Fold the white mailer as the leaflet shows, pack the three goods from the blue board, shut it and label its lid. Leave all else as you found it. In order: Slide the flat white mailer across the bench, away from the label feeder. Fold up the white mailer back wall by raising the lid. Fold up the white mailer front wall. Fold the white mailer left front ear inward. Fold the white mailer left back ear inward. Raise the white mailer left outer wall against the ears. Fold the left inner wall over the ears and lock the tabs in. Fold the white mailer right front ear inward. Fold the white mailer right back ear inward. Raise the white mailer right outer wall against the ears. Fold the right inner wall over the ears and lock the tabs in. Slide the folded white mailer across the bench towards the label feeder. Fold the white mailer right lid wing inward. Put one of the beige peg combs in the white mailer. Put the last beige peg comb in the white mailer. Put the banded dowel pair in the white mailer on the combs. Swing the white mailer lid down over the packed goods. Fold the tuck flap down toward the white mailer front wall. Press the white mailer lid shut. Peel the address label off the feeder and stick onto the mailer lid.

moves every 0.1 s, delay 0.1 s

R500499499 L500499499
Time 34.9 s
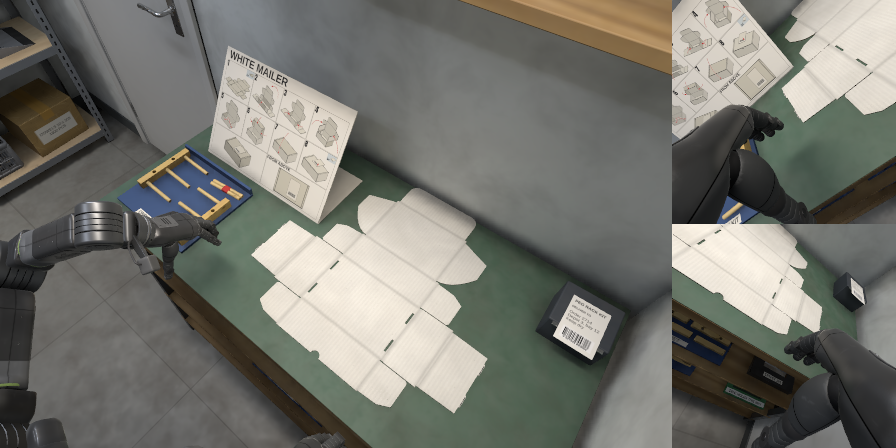C553 R491684267500600500569500572096t515488623i521606624m504606625r487607622l472604602e518657187 L428684363500600500431500428096t515512623i521394624m504394625r487393622l472396602e344677352

B503504502
B510515508
B519528515
B525538520
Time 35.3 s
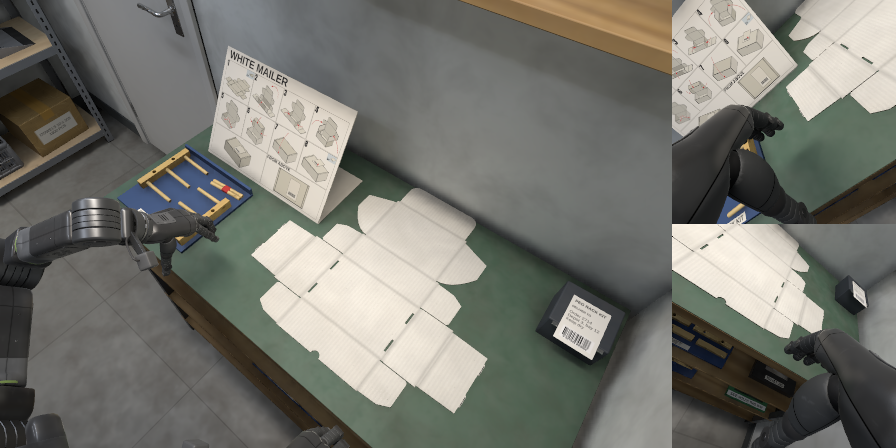C553 R490684272500600501568500573096t515488623i521606624m504606625r487607622l472604602e517657191 L426683367500600501432500427096t515512623i521394624m504394625r487393622l472396602e342677354

B527542521
B525539519
B519528514
B509513507
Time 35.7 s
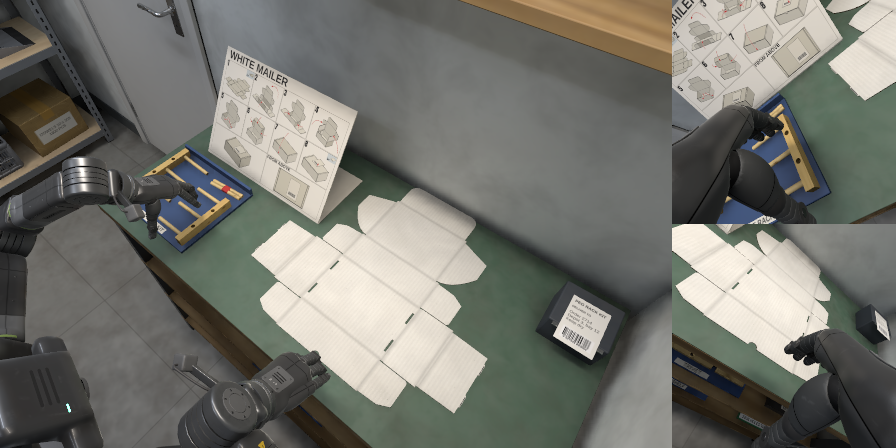C553 R480684300500600499564500577096t515488623i521606624m504606625r487607622l472604602e514657218 L411685391500600499436499423096t515512623i521394624m504394625r487393622l472396602e329677371

hold
hold
hold
hold
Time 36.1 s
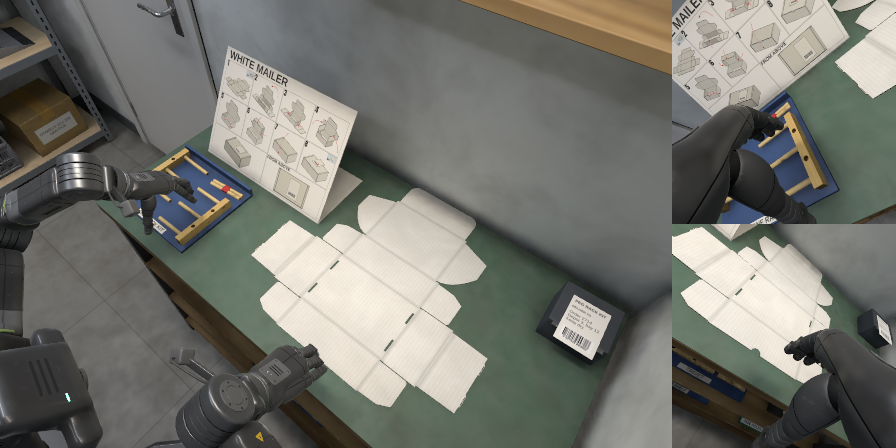C553 R480684300500600500563500577096t515488623i521606624m504606625r487607622l472604602e513657222 L410684391500600500437500423096t515512623i521394624m504394625r487393622l472396602e327677374

hold
L499499500
hold
hold
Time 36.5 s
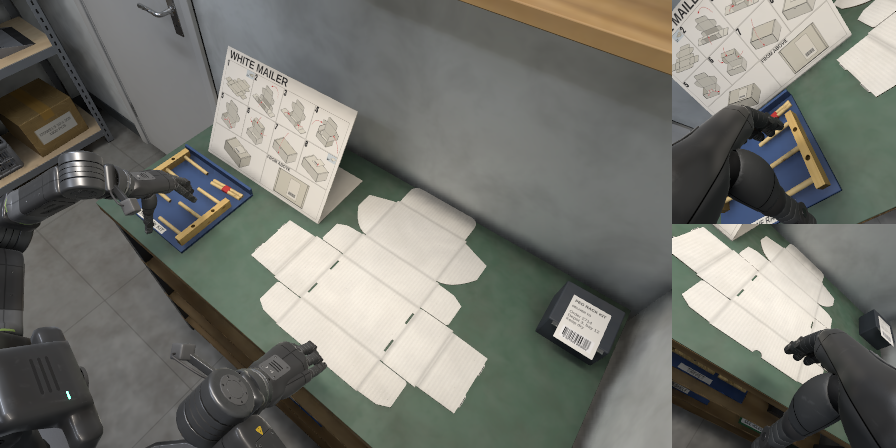C553 R480684302500600500563500578096t515488623i521606624m504606625r487607622l472604602e513657223 L409685392500600500437500422096t515512623i521394624m504394625r487393622l472396602e327677374

hold
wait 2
R499495498 L499495498
R498489497e502499505 L499488497e504498500
R498481497501500499500e501496506 L498480497501500499500e506493498
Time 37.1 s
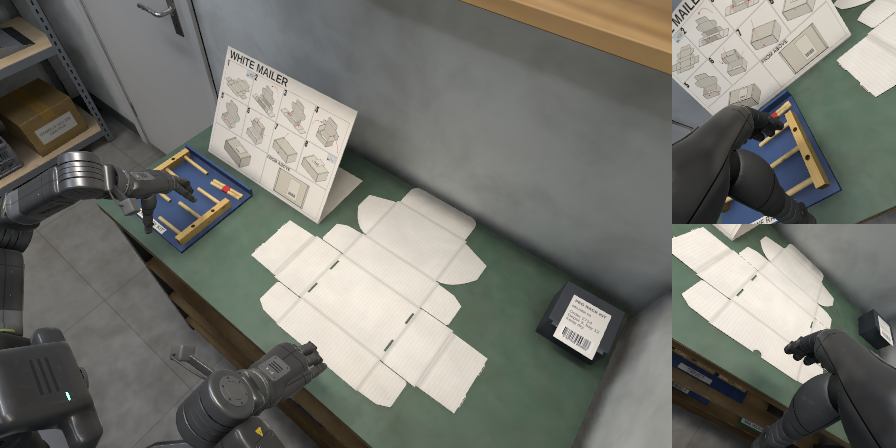C553 R480684301500600500563500578096t515488623i521606624m504606625r487607622l472604602e513657223 L409684392500600500437500422096t515512623i521394624m504394625r487393622l472396602e327677374

R498476497e499489505 L498474497e504485496
R499474498e498486503 L498473498e505482496
R499470499e497484503 L500469499e507479496
R500475499e497485502 L500475499e506482496
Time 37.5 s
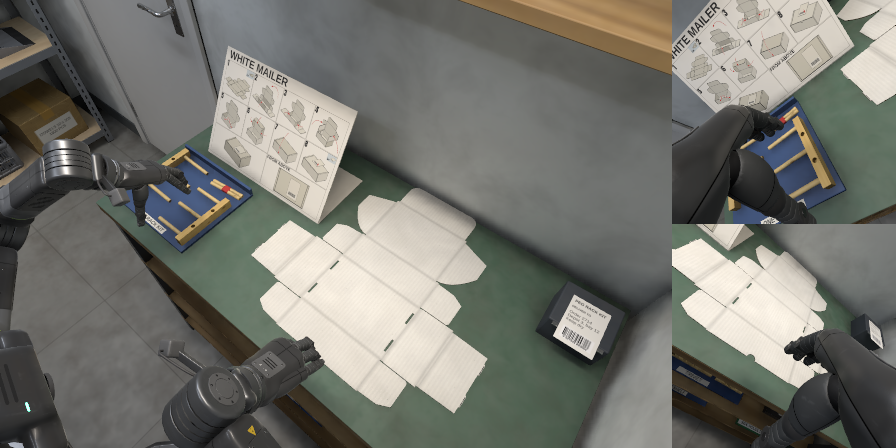C553 R479674300501600501563499577096t515488623i521606624m504606625r487607622l472604602e513653225 L409674391501600501437501422096t515512623i521394624m504394625r487393622l472396602e328672372

R500478499e497485500 L500478499e503482495
R500478499e496483499 L500478499e502481494
R500477499e496482499 L500476499e502479494
R500477499e496482498 L500477499e501479494
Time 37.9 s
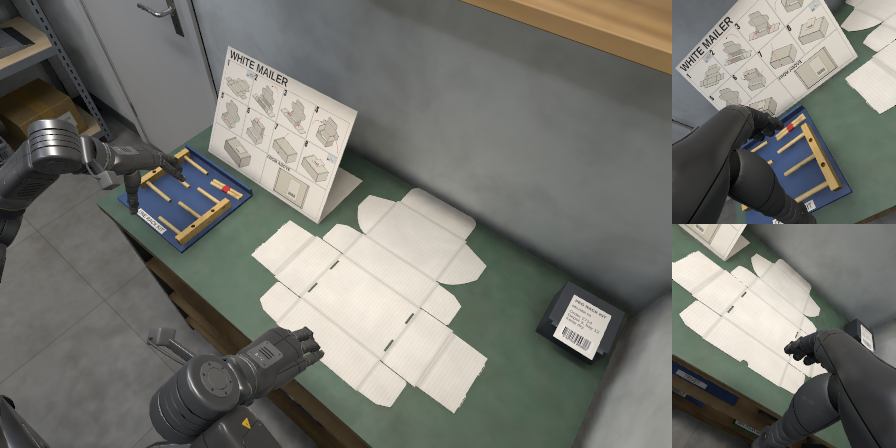C553 R479665300501600501563499578096t515488623i521606624m504606625r487607622l472604602e511646225 L409665391501600500437501422096t515512623i521394624m504394625r487393622l472396602e330664371

R500477500e496483499 L500477500e502479494
R500476500e496482500 L501476500e503479495
R500479500e496484499 L500479500e502481495
R500481499e497486499 L500482499e502483495
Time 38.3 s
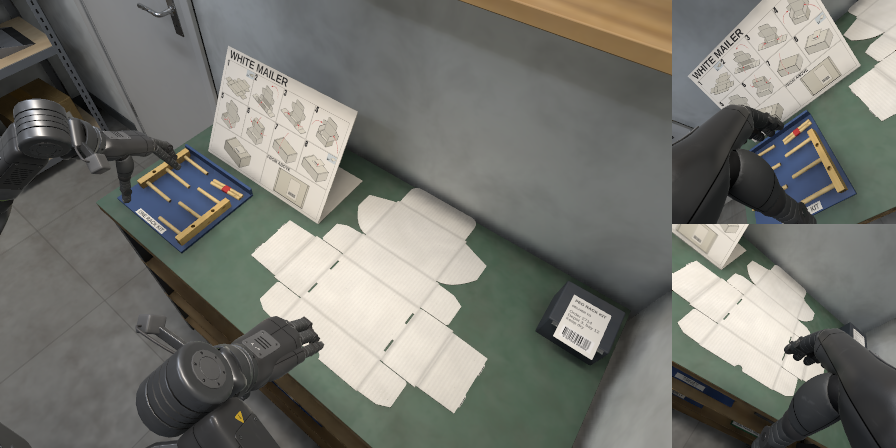C553 R479654301501600500563499578096t515488623i521606624m504606625r487607622l472604602e509637225 L409654391501600500437501422096t515512623i521394624m504394625r487393622l472396602e331653368

R500479500e497485500 L500479499e503482495
R500477500e496484501 L500476499e504480495
R500477500e496485502 L500478500e505481495
R500479500e497486502 L501480500e505482496
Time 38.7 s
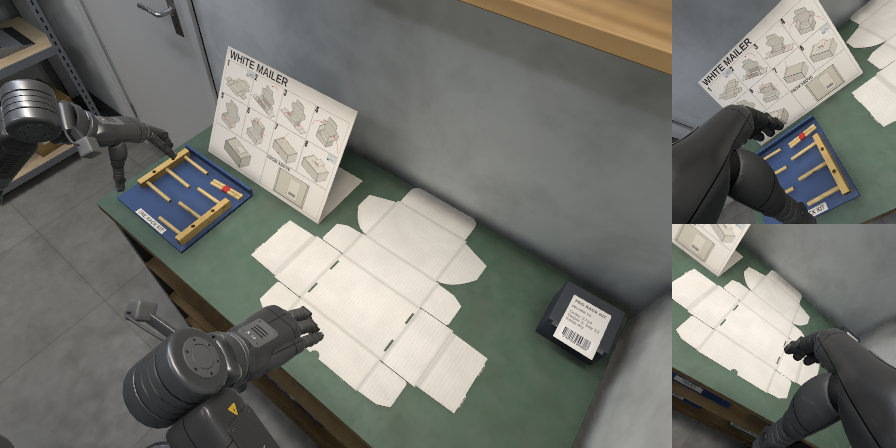C553 R479647301501600500563499578096t515488623i521606624m504606625r487607622l472604602e508632225 L409647391501600500437501422096t515512623i521394624m504394625r487393622l472396602e332648366

R501483500500500501500e498490502 L501484500e505486496
R501490500e499496503 L500489500500500501500e505492497
Re500502505 L500495500e504499498
hold
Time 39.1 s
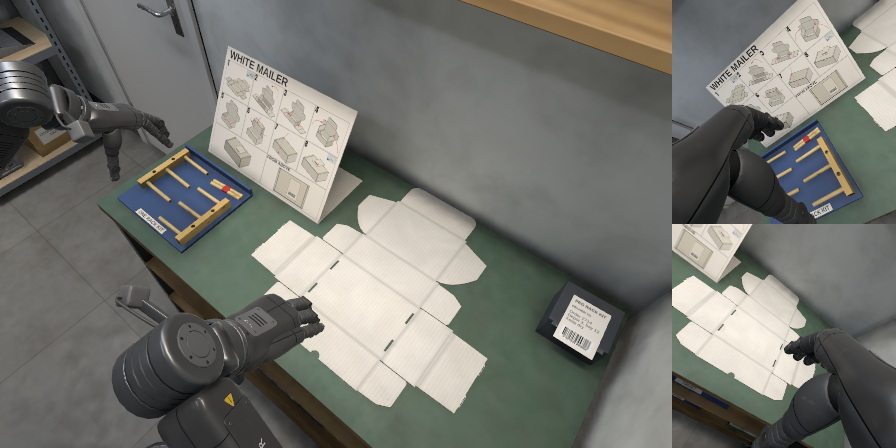C553 R480641301500600500563500578096t515488623i521606624m504606625r487607622l472604602e507628226 L409641392500600500437500422096t515512623i521394624m504394625r487393622l472396602e334642365

hold
hold
hold
hold
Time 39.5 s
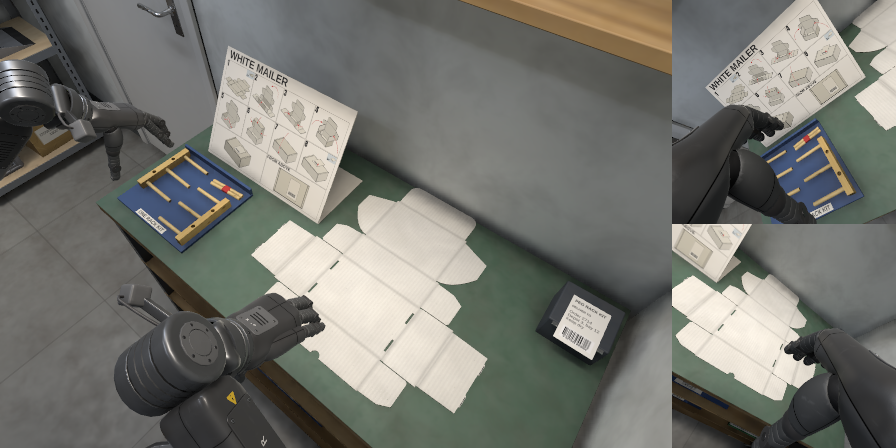C553 R480641301500600500563500577096t515488623i521606624m504606625r487607622l472604602e507629226 L410642392500600500437500422096t515512623i521394624m504394625r487393622l472396602e334643365

R518512503499499500500e502501487 L514511499499501500500
R536526508e504509479 L529525499
R548534510499499501500 L539534499499501501500
R549534510500498501500 L539532499500501501500
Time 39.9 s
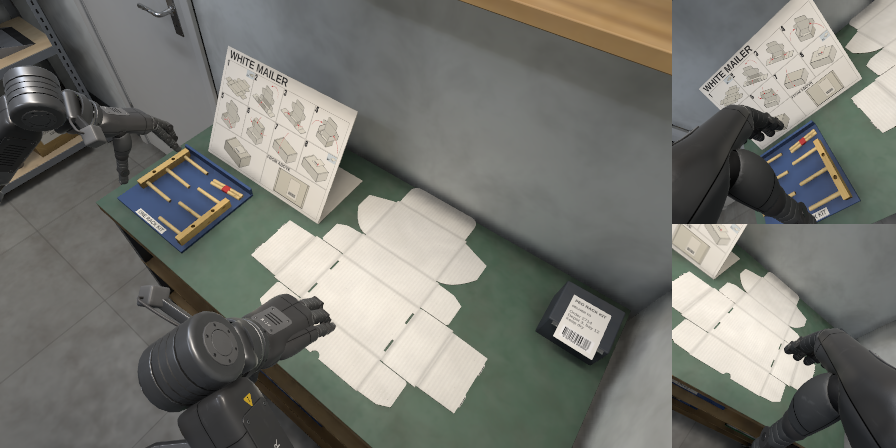C553 R486646303500600499563501578096t515488623i521606624m504606625r487607622l472604602e508631222 L414646392500600499436499423096t515512623i521394624m504394625r487393622l472396602e337645365

R547534510500498500500 L537533498499502501500
R545533510500498500500 L535532498499502500500
R545534511499499500500 L536533499500502500500
R546533511499499500500 L537533500500502500500
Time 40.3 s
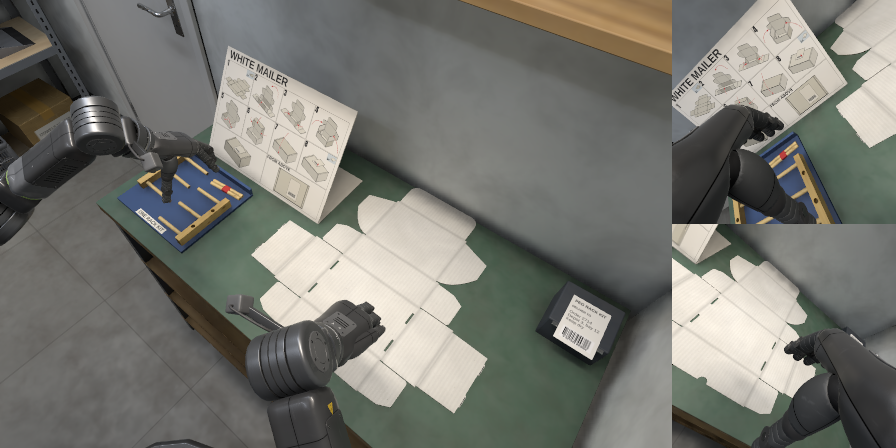C553 R505660308498600498560503580096t515488623i521606624m504606625r487607622l472604602e509639217 L430660392498600498435497424096t515512623i521394624m504394625r487393622l472396602e347650364

R547534511500499500500 L537534499
R547534511500498500500 L536533499499501500500
R545534511 L536533499499502500500
R545533512499498500500 L536533500
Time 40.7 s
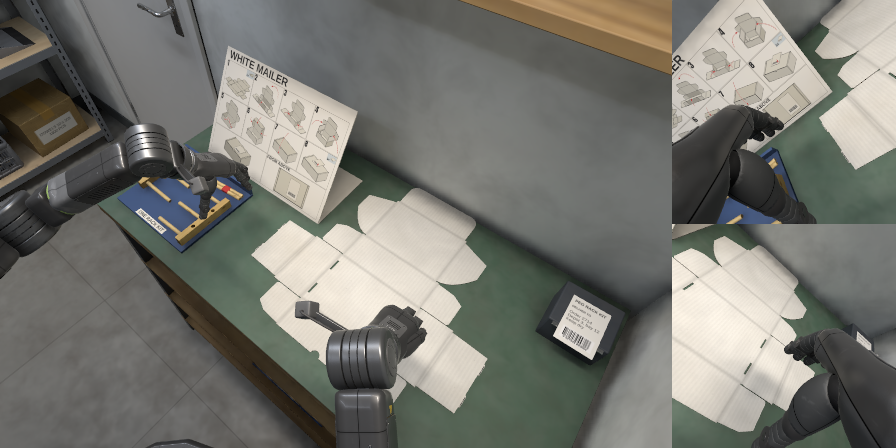C553 R524674312498600496559504581096t515488623i521606624m504606625r487607622l472604602e509645218 L445674392497600497433496426096t515512623i521394624m504394625r487393622l472396602e358656362

R545533512 L536533500500502500500
R545533512500499500500 L536533500
R545534512500499500500 L536533499500502500500
R544532512500498500500 L535532499500502500500
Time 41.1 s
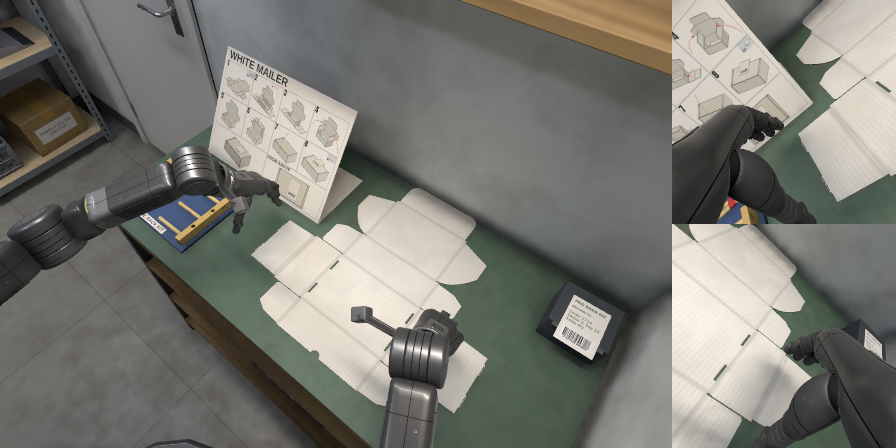C553 R543688317497600495557506582096t515488623i521606624m504606625r487607622l472604602e508650225 L460688392496600496431494428096t515512623i521394624m504394625r487393622l472396602e371659357

R537527510 L529526500
R530521509500499500500 L524522500500501500500
R526517508 L520518500
R518512506500499499500 L515513500500501500500
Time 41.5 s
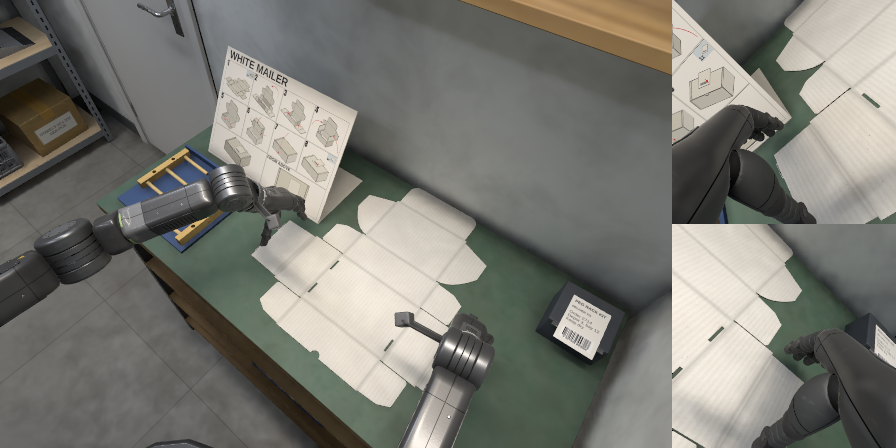C553 R559700321496600494555507583096t515488623i521606624m504606625r487607622l472604602e504653238 L473700392495600495430493429096t515512623i521394624m504394625r487393622l472396602e384660350

R507506503
L500500499
hold
hold
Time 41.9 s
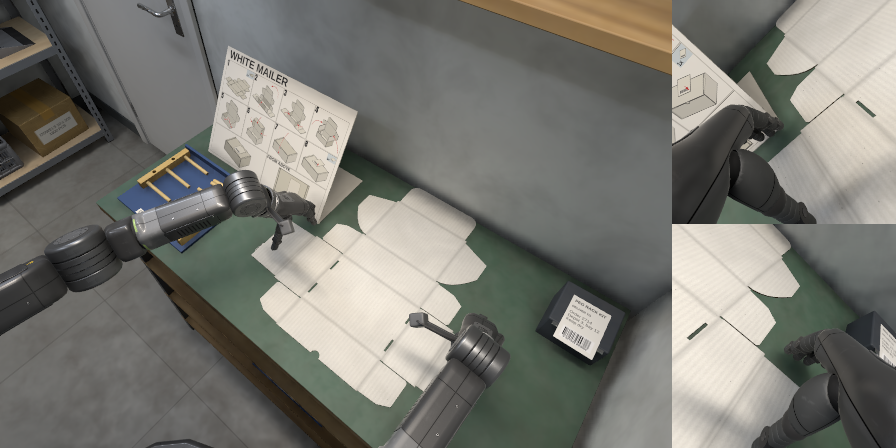C553 R564704322496600494554507584096t515488623i521606624m504606625r487607622l472604602e500653247 L477703392495600495429493430096t515512623i521394624m504394625r487393622l472396602e389659346

hold
hold
R497498500 L498498500
R496497499 L497497500
hold
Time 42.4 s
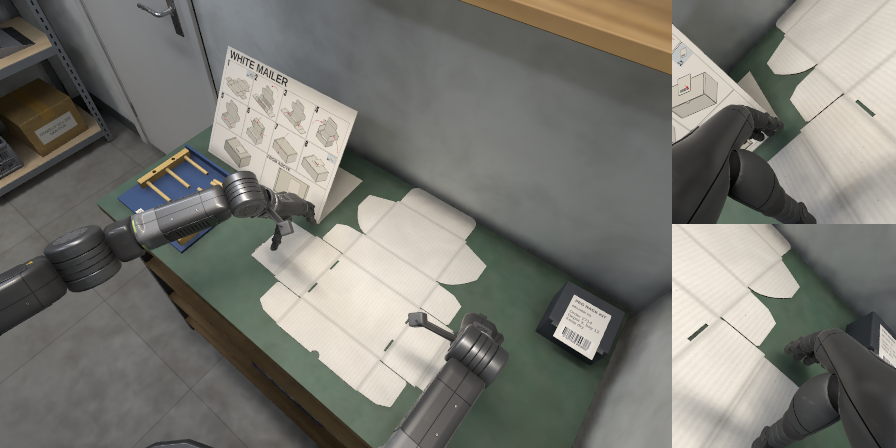C553 R564704322497600494555507583096t515488623i521606624m504606625r487607622l472604602e501653247 L477703392495600495429493430096t515512623i521394624m504394625r487393622l472396602e389659347

R497497499
hold
hold
R498499499 L498500499
R498501499 L498502499
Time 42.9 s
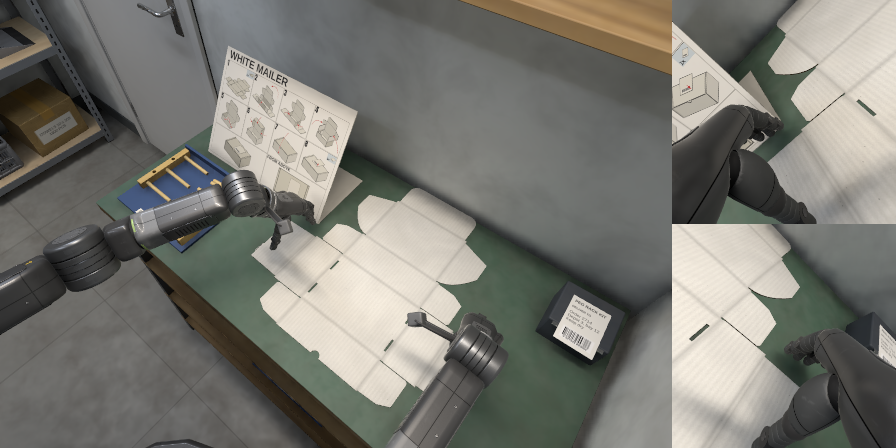C553 R564703322497600494555507583096t515488623i521606624m504606625r487607622l472604602e501653246 L477703392495600495429493430096t515512623i521394624m504394625r487393622l472396602e389659347

R498503499 L498504499
R498504500 L499504500
R497504500 L499505500
R497504500 L498505500
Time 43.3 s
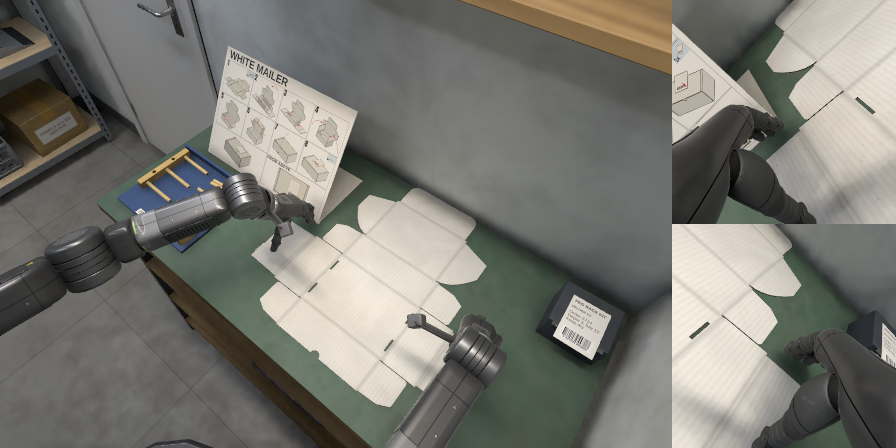C553 R564705322496600494555507583096t515488623i521606624m504606625r487607622l472604602e501653247 L477705392495600495429493430096t515512623i521394624m504394625r487393622l472396602e389660346

R498504499 L498505499
R498504499 L498504499
R498504500 L498505499
R498504500 L498505500
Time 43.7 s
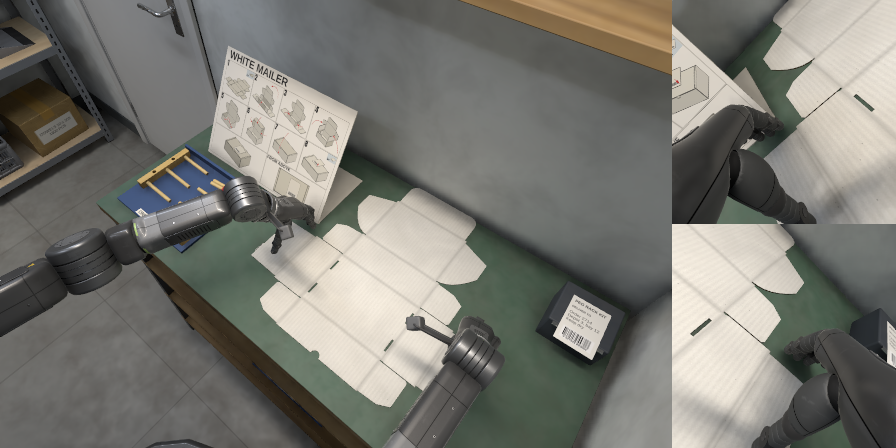C553 R564707322497600494555507584096t515488623i521606624m504606625r487607622l472604602e500654247 L477707392495600495429493430096t515512623i521394624m504394625r487393622l472396602e389661346

R498504500 L498505500
R498505499 L498505500
R498505499 L499505499
R498504499 L499505499
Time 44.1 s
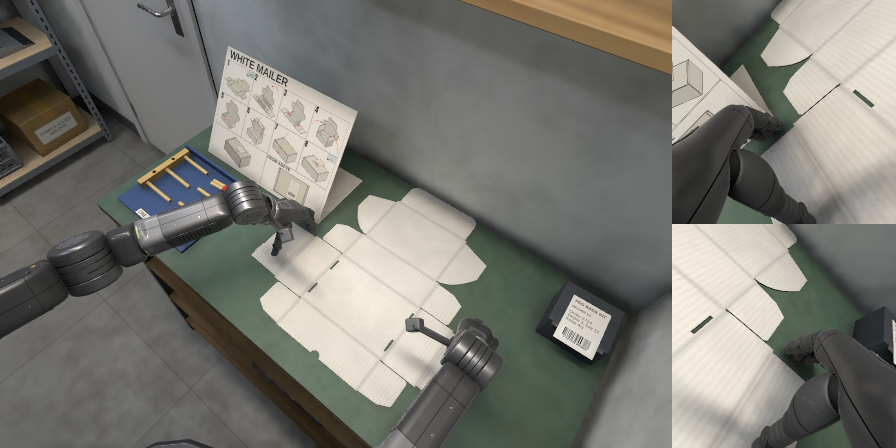C553 R564710323496600494555507583096t515488623i521606624m504606625r487607622l472604602e500655248 L477710392495600495429493430096t515512623i521394624m504394625r487393622l472396602e389662346

R498504499 L499505499
R497504499 L498505500
R497498499 L498498500
L498498500
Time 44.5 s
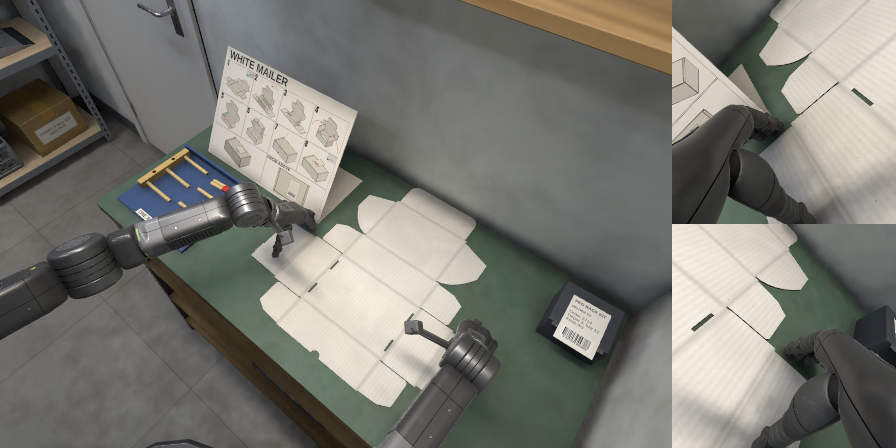C553 R564711323497600495555506584096t515488623i521606624m504607625r487607622l472604602e499656248 L477711392496600496429494430096t515512623i521394624m504394625r487393622l472396602e389663345

hold
hold
hold
R498498499
R495498496 L495499496
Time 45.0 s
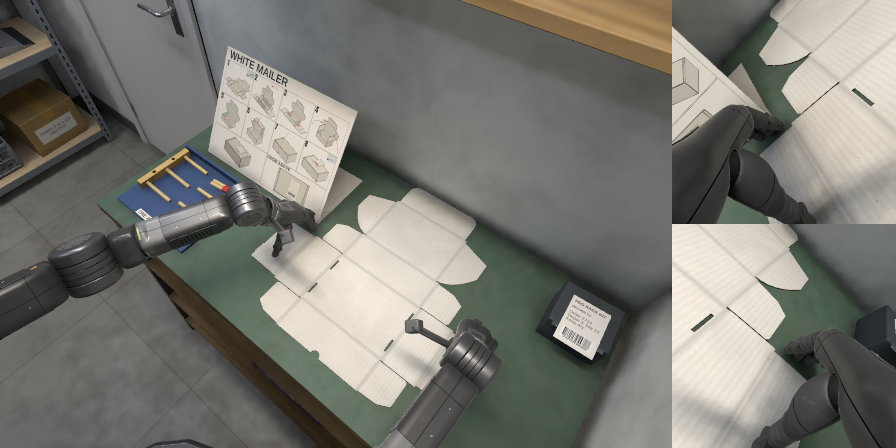C553 R564711323497600494555507583096t515488623i521606624m504606625r487607622l472604602e499656248 L477711392495600495429493430096t515512623i521394624m504394625r487393622l472396602e389663345

R487499489500500501500 L487500489500499500500
R480500481 L480501483
R477500478 L476500479499499501500
R477500478 L476500477499499501500
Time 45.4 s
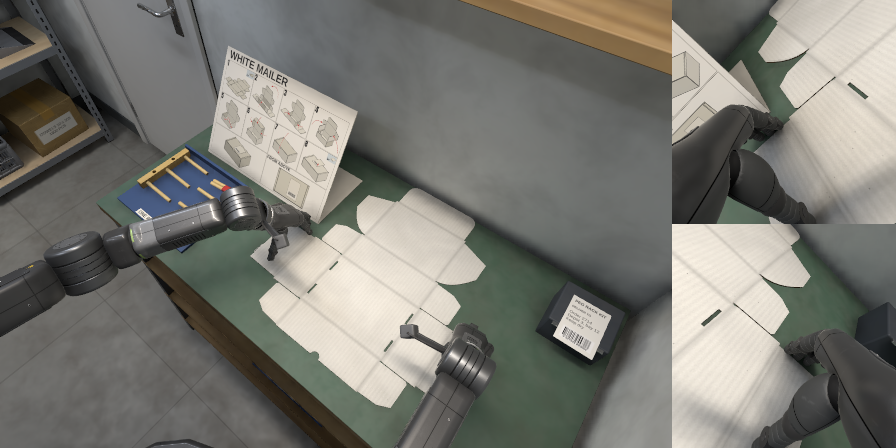C553 R560711319496600494555507584096t515488623i521606624m504607625r487607622l472604602e503659238 L473711389496600496430494429096t515512623i521394624m504393625r487393622l472396602e383667348

R478500480500499501500 L476500478
R478500480 L476501478
R478500480499499501500m500498501 L476500478499499501500m500502501
R478500480 L476500477e478508505
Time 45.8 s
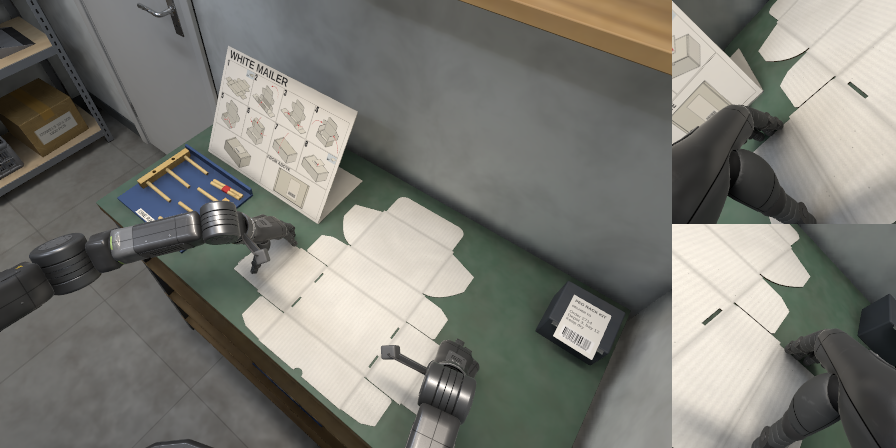C553 R552711311496600495554506584096t515488623i521607624m504608625r487607622l472604602e506661223 L464711380495600496430494429096t515512623i521393624m504392625r487393622l472396602e372673352

R478500481499499500500i500499501m500497501 L477500478499499501500i500502501m500503501e479507505
R478500481e501496475 L477500478e479507504
R479500481499499501500m500496500 L477500478499499500500m500503500e481507502
R479500481 L477500478
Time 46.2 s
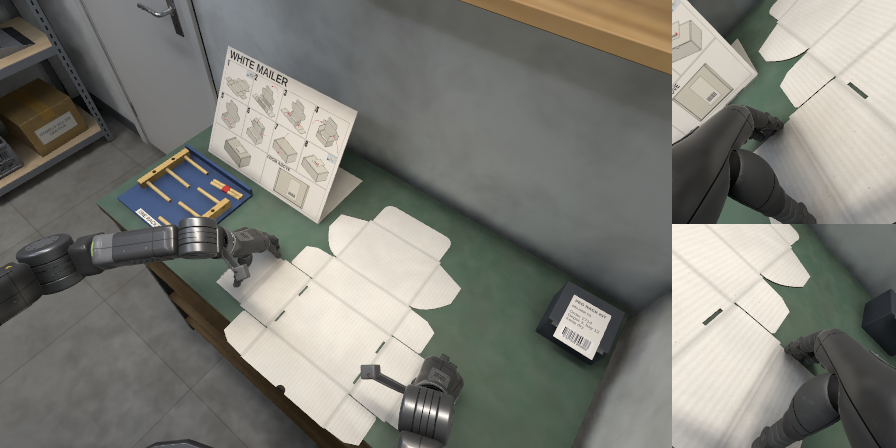C553 R543711303497600495553506584096t515488623i521605624m504608625r487607622l472604602e507661211 L455711371495600495431493428096t515512623i521394624m504393625r487393622l472396602e363677354

R479500481499498501500 L477500478499499501500m500503500
R478500480 L476500478
R479500481m501498501 L477500478
R482500484 L480500481499499500500
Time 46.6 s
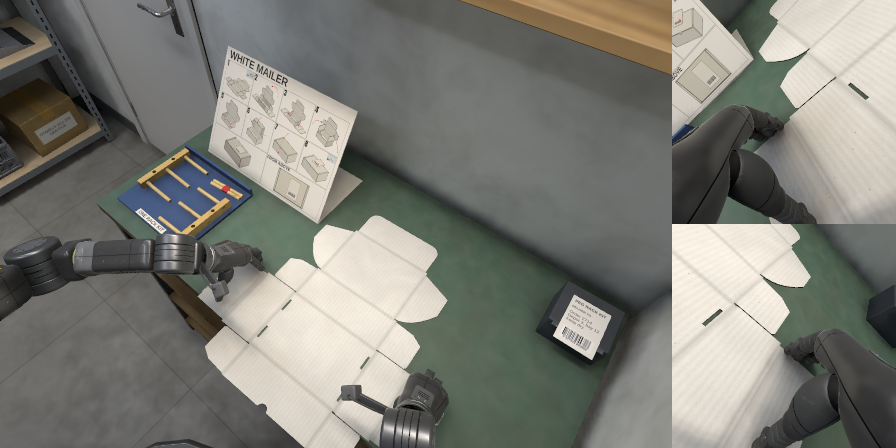C553 R535711296497600494552507585096t515488623i521604625m504606625r487607622l472604602e506659201 L447711363495600495432493427096t515512623i521395624m504394625r487393622l472396602e355679354

R489500491i500502500 L488500489i500499500
Lm500501501
R499500500m500498500
hold
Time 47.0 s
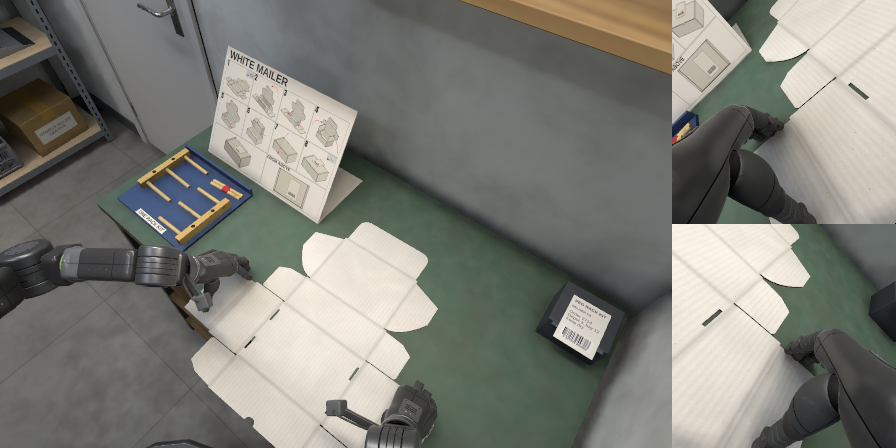C553 R531711291497600494552507585096t515488623i521606624m504606625r487607622l472604602e505659196 L441711358496600495433493426096t515512623i521395624m504394625r487393622l472396602e351681354

R499499500500499501500 L499500501t500499500i500502500m500502500r500502500l500501501
R495489501501497500500 L503489506498499496500t500493502i500507501m500507500r500507500l500505503
R489477502503495500500m500499501 L509476514495496490500t500488502i500512501m500511500r500512500l500508504
R480475503505492499500 L514472523491493481500t500485501m500498500r500512500l500508504
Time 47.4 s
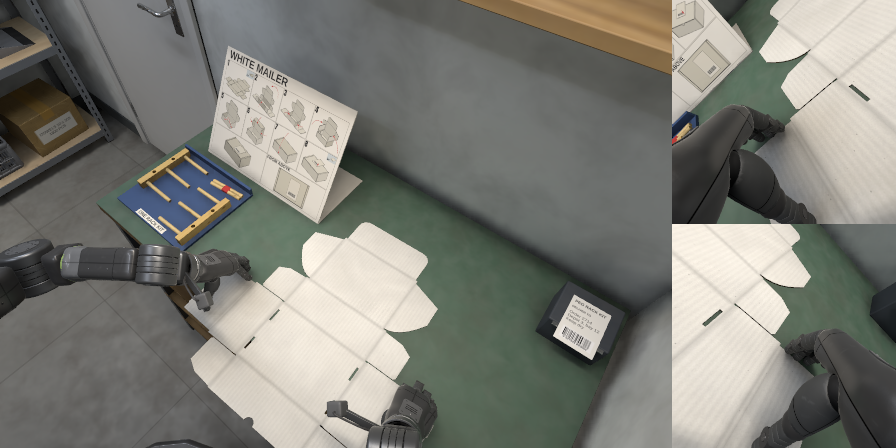C553 R530710291496600494550507586096t515488623i521606624m504605625r487607622l472604602e505658196 L442710358497600494433493426096t515510623i521400626m504397626r488396622l472397603e351681354

R472484503507490499500m500501500 L516481529488492475500i500504498r500512500l501508504
R467493502508488499500m500501499 L517489532487491472500t500492499i500505498r500512500l501507503e483513495
R467494502508488499500 L518492532487490471500t500492499i500509499r500505500l501510502e486515493
R468495502508488499500m500501500 L519492532487489471500t500495500i500505500r500505500l500505501
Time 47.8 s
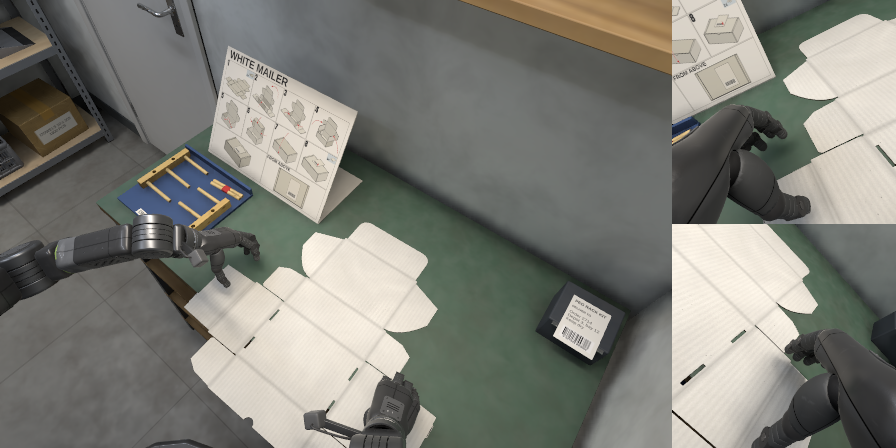C553 R521704293498600503539498592096t515488623i521606624m504605626r487607622l472604602e505657191 L450702368528594481440501420078t515495625i521410625m504396626r488412622l473408608e346683353

R468494502508488499500 L519493532487489471500t500495500i500505500r500503500l499504500
R467495501508488499500 L520493531488490471500t500493500i500504500m500503500r500497500l499495499
R467495501508489499500 L520494531488490471500t499500500i500501500m500501500r500501500l500497500
R466497503508489499500 L522496530488490471500t499500500i500501500m500506500r500502500l500502500
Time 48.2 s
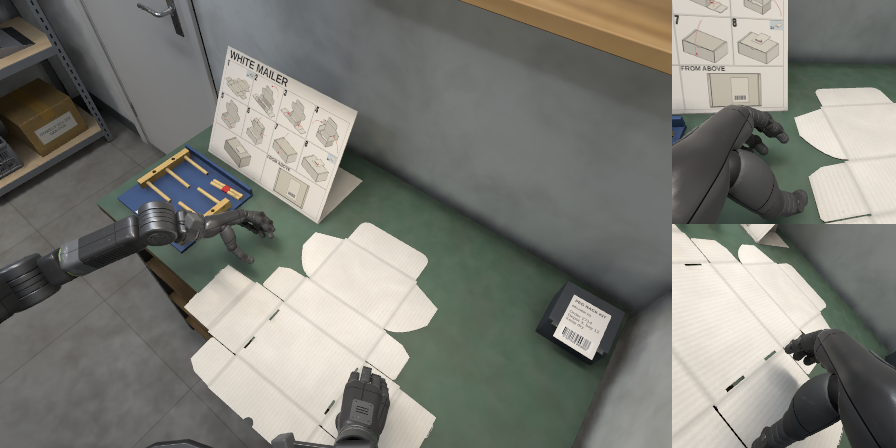C553 R507702294498599515521486597096t515488623i521606624m504606625r487607622l472604602e503656184 L461698382568568472456508411064t515487624i521418625m504396626r488414622l472411609e346691348

R464498505509489499500 L524501531488490472500t500502500m500510500
R463505511509492499500 L527515527491493480500m500511500
R464512517509496499500 L530528521495496489500m500511500
R473512515506499500500e501513510 L523525512m500512500
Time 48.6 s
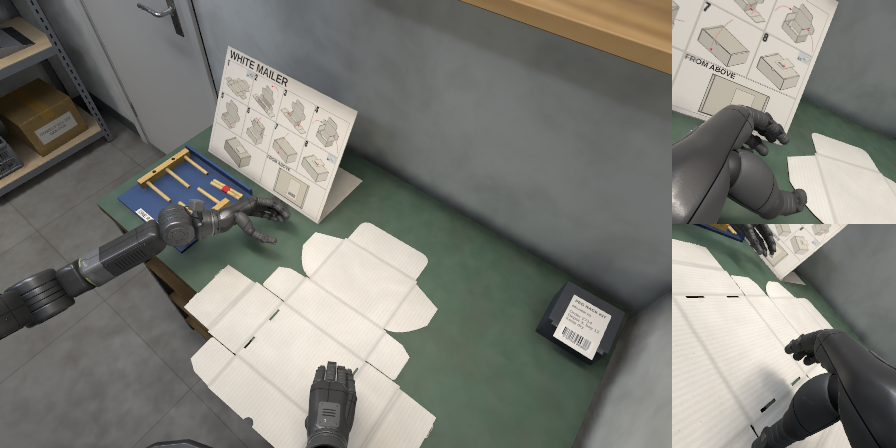C553 R495702296498597525509476597096t515488623i521606624m504606625r487607622l472604602e502657183 L470698393587540472467506406061t515488624i521418625m504405626r488417622l472416609e352695344

R487505507503500500500 L511513505t500492500i500504500m500501500
Lt501478497i500511499m500502499
Lt500501500i500499500m500504500
Lm500506500
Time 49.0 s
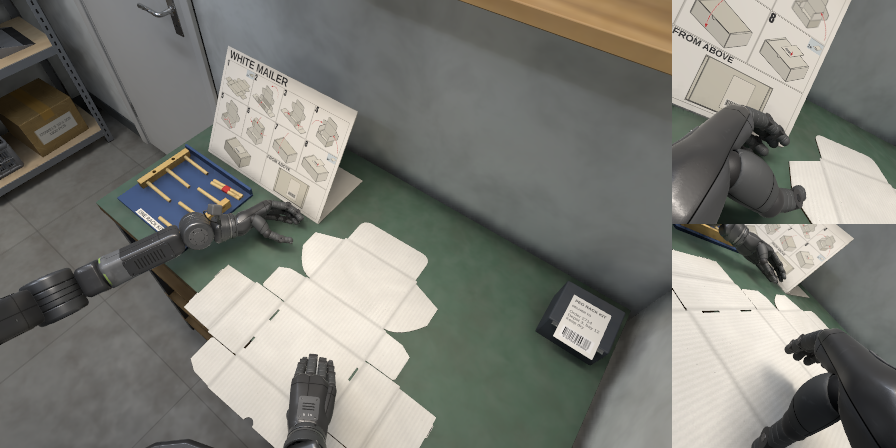C553 R488705301497595530508470595096t515488623i521606624m504606625r487607622l472604602e502661186 L476705396589536473469506405048t515480624i521423625m504412625r488417622l472415609e359693344

hold
R500499500
R501499500
hold
